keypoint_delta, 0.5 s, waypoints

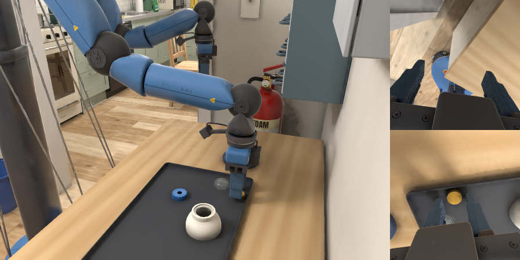R 103 444 625, 0 100 1, -31 0 -95, 36. L 31 304 1127, 0 100 0, 6 0 -100, 94. Base. Camera 473, 0 42 91, 100 0 0

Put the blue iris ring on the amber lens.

R499508501497501482507501514 L500500500 B500500500
